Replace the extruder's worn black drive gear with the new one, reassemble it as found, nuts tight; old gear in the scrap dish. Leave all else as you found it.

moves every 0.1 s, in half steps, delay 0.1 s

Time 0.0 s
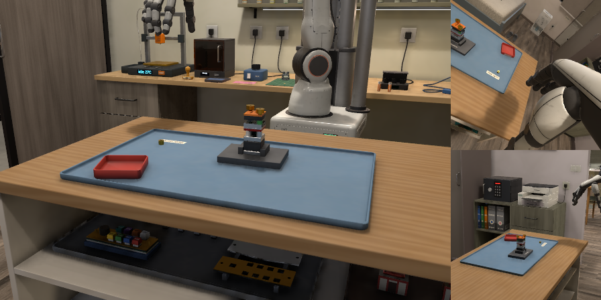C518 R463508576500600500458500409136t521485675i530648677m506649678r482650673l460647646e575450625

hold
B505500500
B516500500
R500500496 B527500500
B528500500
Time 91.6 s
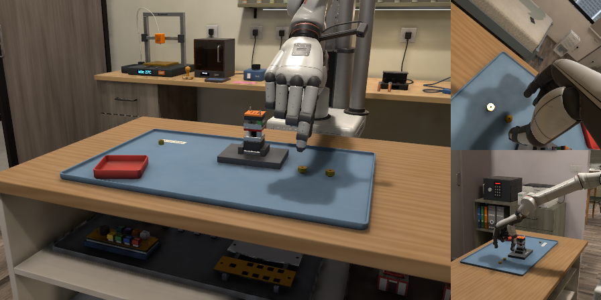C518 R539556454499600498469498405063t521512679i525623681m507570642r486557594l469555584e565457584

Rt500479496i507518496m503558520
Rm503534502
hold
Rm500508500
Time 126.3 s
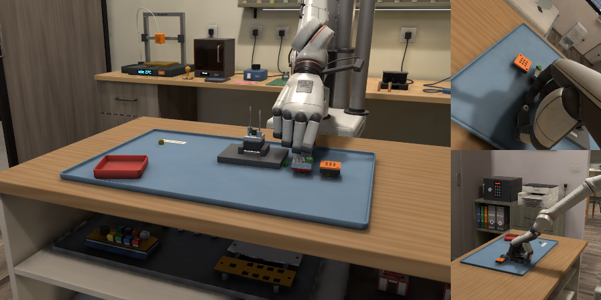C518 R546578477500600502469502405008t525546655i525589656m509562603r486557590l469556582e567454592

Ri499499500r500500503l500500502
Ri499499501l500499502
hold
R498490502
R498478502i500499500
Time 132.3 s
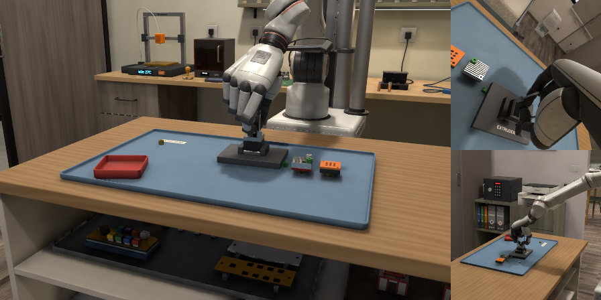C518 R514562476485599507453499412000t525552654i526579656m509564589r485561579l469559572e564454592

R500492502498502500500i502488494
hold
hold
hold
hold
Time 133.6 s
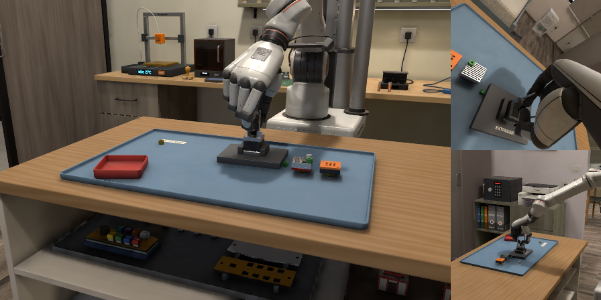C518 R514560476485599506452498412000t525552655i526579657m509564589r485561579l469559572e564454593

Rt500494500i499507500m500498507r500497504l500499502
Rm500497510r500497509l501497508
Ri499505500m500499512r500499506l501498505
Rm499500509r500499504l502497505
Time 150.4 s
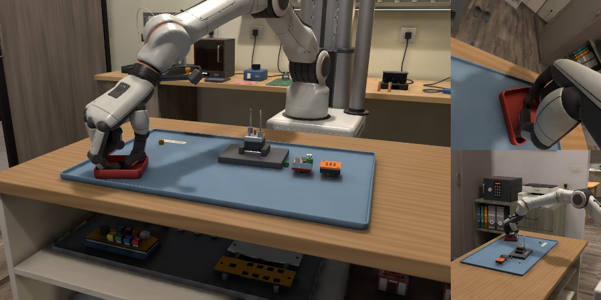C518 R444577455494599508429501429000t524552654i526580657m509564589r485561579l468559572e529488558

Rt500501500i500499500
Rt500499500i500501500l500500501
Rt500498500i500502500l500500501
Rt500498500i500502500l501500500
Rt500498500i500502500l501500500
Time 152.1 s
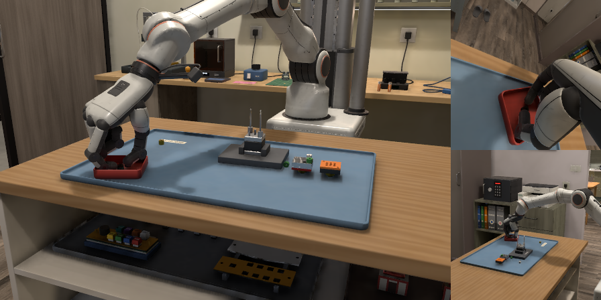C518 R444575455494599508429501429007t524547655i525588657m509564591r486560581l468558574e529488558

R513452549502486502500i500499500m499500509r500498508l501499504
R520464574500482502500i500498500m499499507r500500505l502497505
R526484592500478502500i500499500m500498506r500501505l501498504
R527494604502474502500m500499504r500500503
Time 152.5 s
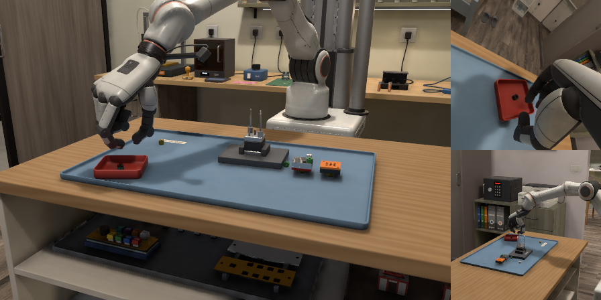C518 R447566464491599508436500423010t524544655i525589657m509563601r486558589l469556580e533477567

R527498606502472502500r500500503l500500502
R527500606502474502500r500499502l501501502
R525504602502476500500
R525512598502476500500
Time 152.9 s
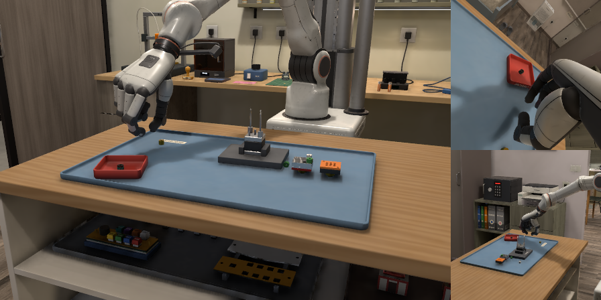C518 R453566489486599506455498411010t524544655i525589657m509561605r486557594l470555584e540463583

R524518588502476500500
R516526559502484500500
R507530527502492498500
R503522510
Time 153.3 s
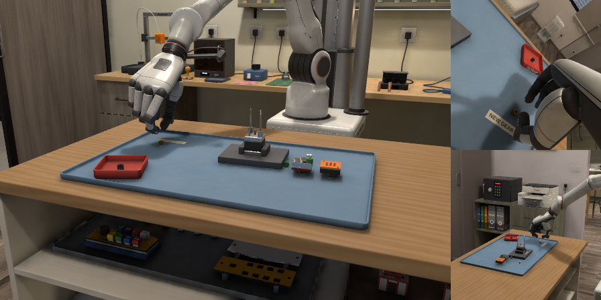C518 R457570504483599504468498405010t524544655i525589657m509561605r486557594l470556584e544458593

hold
hold
R500506502
R500514500
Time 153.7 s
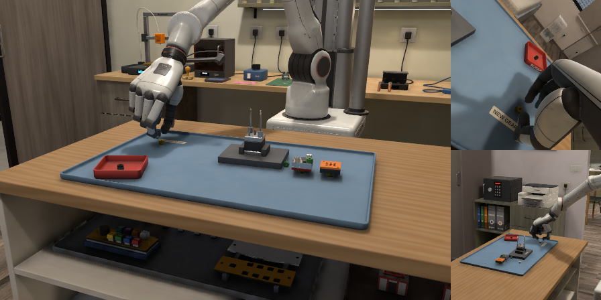C518 R457572505484599504469499405010t524544655i525589657m509561605r486557594l470556584e543459593

R502516500
R502514500
hold
hold
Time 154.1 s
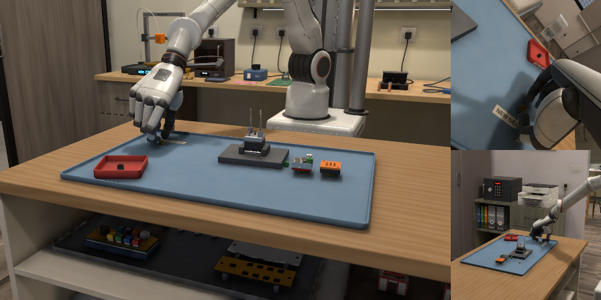C518 R457576505485599505469499405010t524544655i525589657m509561605r486557594l470556584e542459592

hold
R502502502
R502506502
R500510502
R500508500
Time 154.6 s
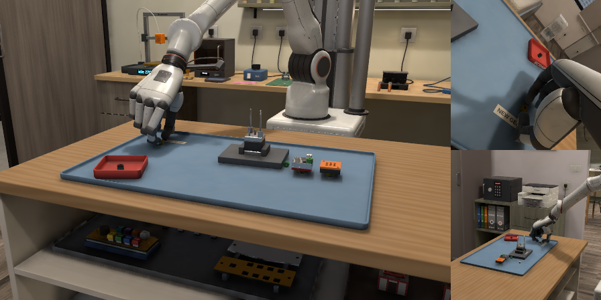C518 R457577505485599504469499405010t524544655i525589657m509561605r486557594l470556584e542460591

R502508500
R502498502
hold
hold
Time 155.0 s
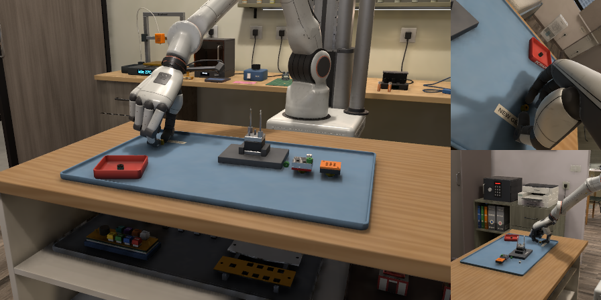C518 R457578505484599504469499405010t524544655i525589656m509561605r486557594l470556584e541460591

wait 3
Rt500504500i500496500
R500496502t500505500i501495500
Ri501495500
Rt500503500i501494500
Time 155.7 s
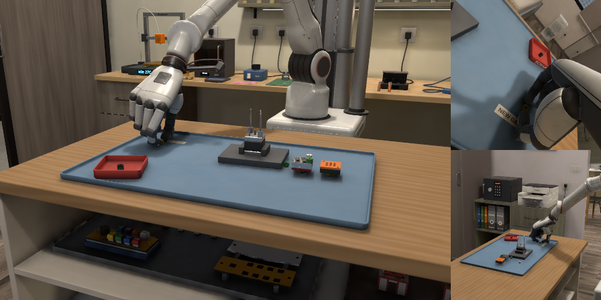C518 R457578505485599504469499405005t524547655i525587657m509561605r486557594l470556584e541460591

Rt500502500i500495500
R502498500t500502500i500495500
Rt500499500i500499500
Rt500501499i500497498r500500499
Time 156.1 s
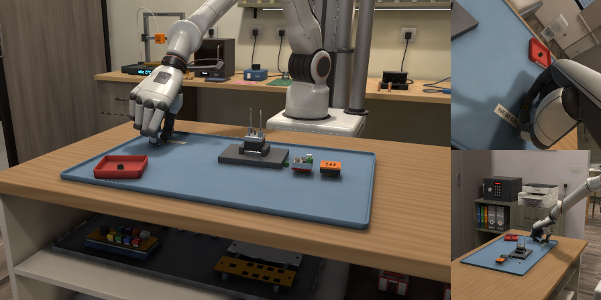C518 R457577505485599504469499405000t524550655i526582657m509561605r486557594l470556584e541460591

Rt501504498i501495497m500500496r500500496l500500497
Rt501507497i501493496m500500495l501500496
Rm500500495r500500496
Rt500507497i501494497m500500495r500500496l501501496
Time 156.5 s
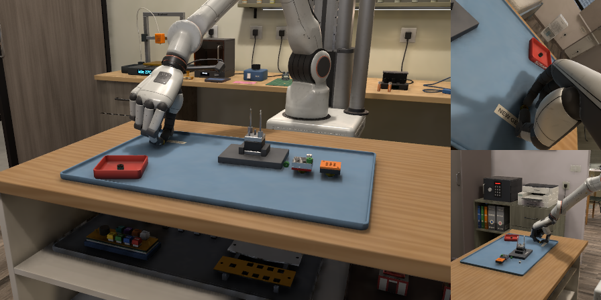C518 R457577505484599504469499405000t525551654i526579656m509562601r486557591l470556582e541460591

Rm500500496r500500496
Rm500500496r500501496l500501497
Ri501493497m500500496r500501496l500501497
hold
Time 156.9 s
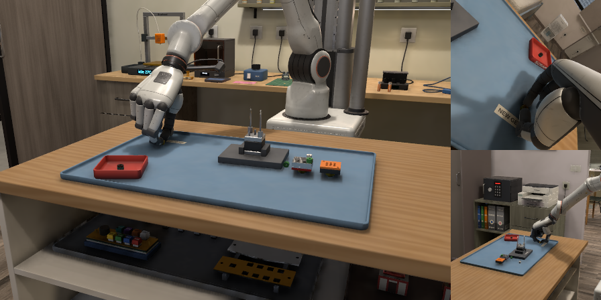C518 R457577505484599504469499405000t524551654i526579656m509562596r486557587l470557578e541460591

Rt501506498m500501496r500501496l500501497
hold
hold
R500490502m500502498r499502498l500501498
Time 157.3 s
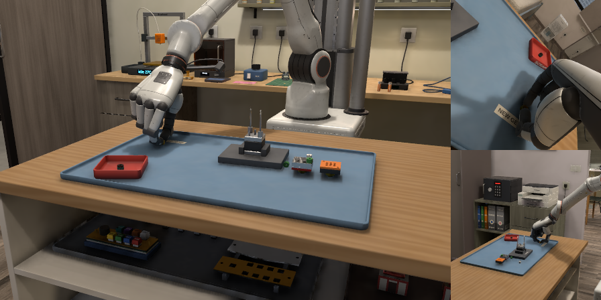C518 R457577505484599504469499405000t524551654i526579656m509562591r486558582l469558574e541460591

R500478502
R502458502
R504438500t501508497i501494498r500502499
R510420497502502500500
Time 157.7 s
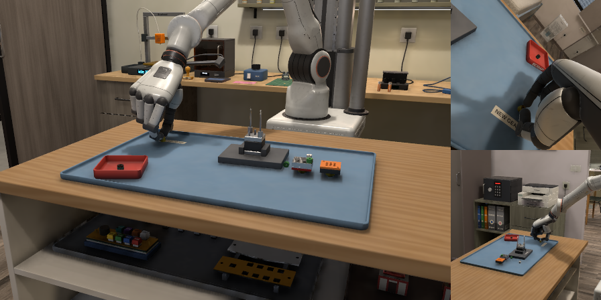C518 R457573505484599504469499405000t524552654i526578656m509564589r486559580l469559572e543459593

R519406492t501507497
R535410484500502500500i501493496
R550418477500504500500
R565436469t501507497i502492496
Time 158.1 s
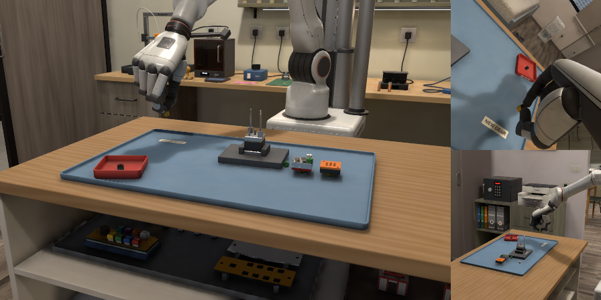C518 R460557503484599505468499405000t524553654i526578657m509564589r486561579l469559572e551455597

R576452462502504500500
R582474461
R588486458500502500500
R588494458500502500500
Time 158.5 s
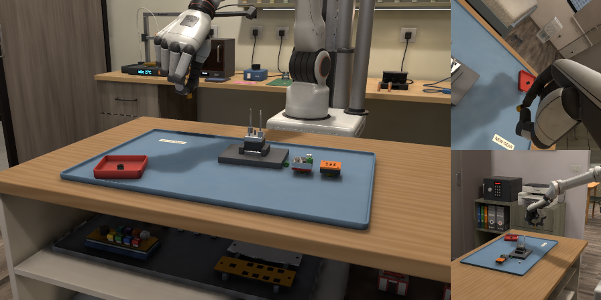C518 R477544494484599506465500406000t524553654i527578657m509564589r486561579l469559572e559453600

R590496456500502498500
R590502456500504498500
R588502458
R590506458498502498500
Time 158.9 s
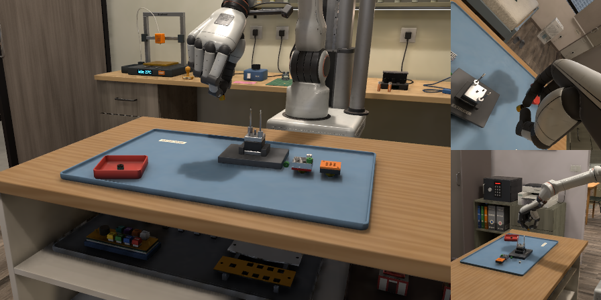C518 R494543486484599506463500407000t524553654i527578657m509564589r486561579l469559572e563452601

R582516461498502498500
R556544474500502498500
R523564489
R506560499
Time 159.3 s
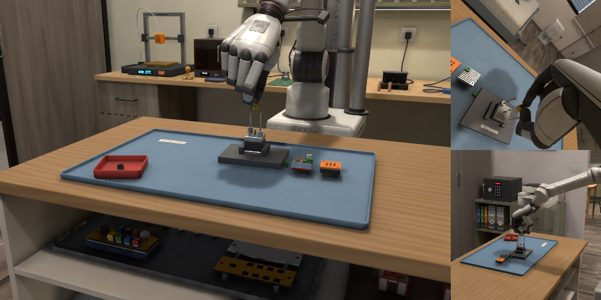C518 R514548476484599507461500408000t524553654i527578657m509564589r486561579l469559572e565453598

R500540502
R498520504
Rt501505498i500494496
Rt501503499i500496498l500500501
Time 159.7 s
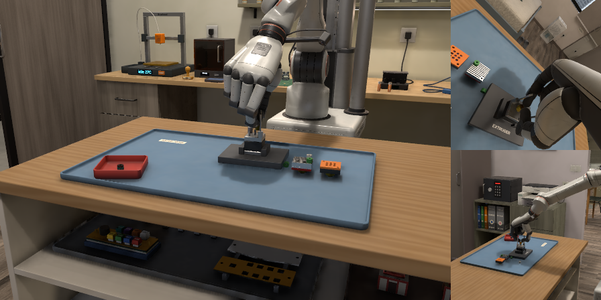C518 R514558476485599506461500408000t524553654i527578657m509564589r486561579l469559572e564454594

Rm500499502r500500501l501500502
Rr500499502l501499502
Rm500499503
hold
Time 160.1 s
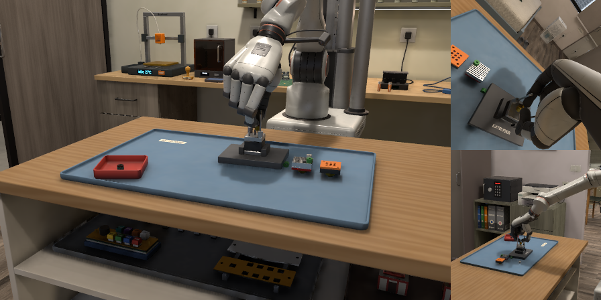C518 R514558476485599506461500408000t525553654i526578657m509564590r486561580l469559573e564454594

R498500502t500502499i501497499r499500501l501500501
Rt500503499i501497499m500500499r499501500l501500500
Rt500504499i501496499m500501498r500501499l500501499
Rt500504499i500496498r500501498
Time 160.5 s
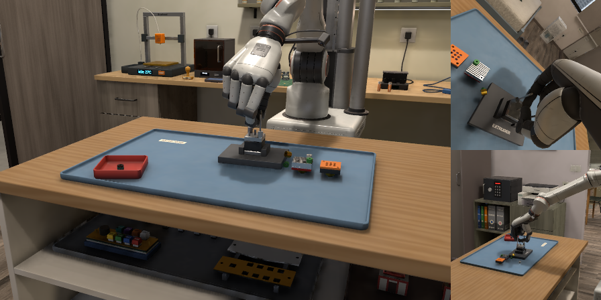C518 R514558476485599506461500408000t525556653i527574656m509563592r485560582l469558574e564454594

Rt500505498i500495497l500501499
Rt501506498i501494497m500500499
R500496502t500503499i500497499m500501497r500501497l500501497
R500486502t500499500i500500501m500500499r500500499l501500500
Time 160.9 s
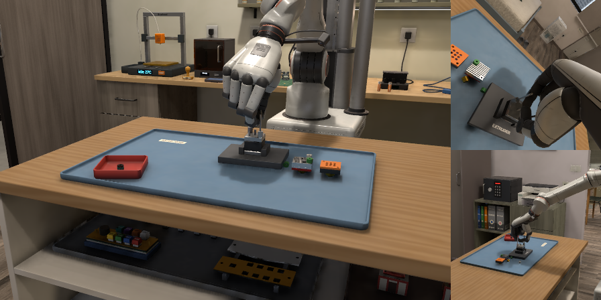C518 R514558476485599506461500408000t525557653i527573655m509564590r486561580l469559573e564454594

R500484502i500499500m500499503r500499502l501499502
R500490502i500499500m500498506r500498505l501498504
Rt500501500i500499499m500499506r500499505l501498504
R500496502t500502500r500499503l501499503
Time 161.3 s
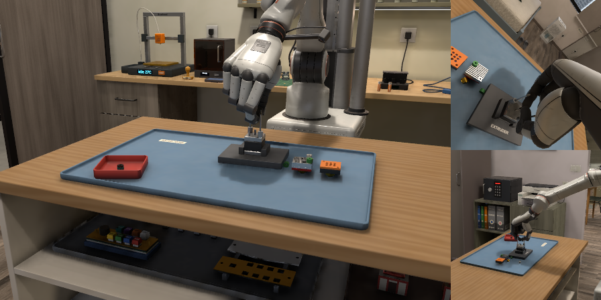C518 R514556476485599506461500408000t525555654i527574657m509563591r486560582l469559574e564453595

R500476502m500500503r500499502
R498452500l501500501
R498438500
R500436502
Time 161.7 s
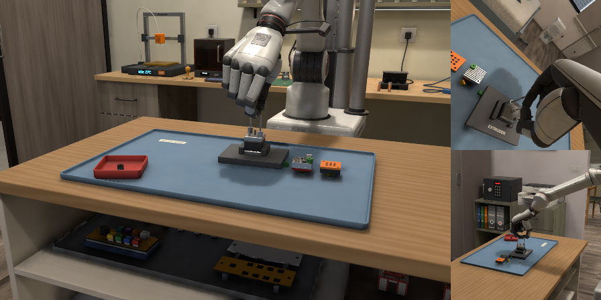C518 R514551476485599506461500408000t525556654i527574656m509562596r486559585l469557577e565453597

R500448502
R500464502
R500484502
hold
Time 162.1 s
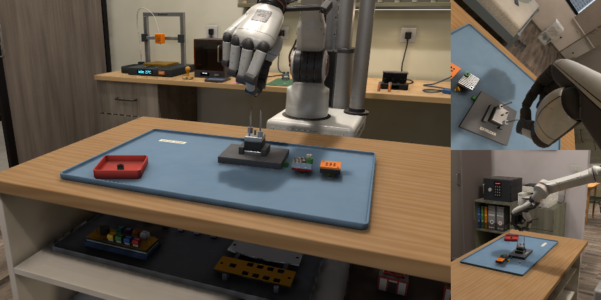C518 R514540476485599506461500408000t525556654i527574656m509562596r486558585l470557577e566452599

R500498502
hold
Ri500499500
Rt511506502i499510504m499500503r500500501
Rt542524498i494554516m498504540r500495517l501498505
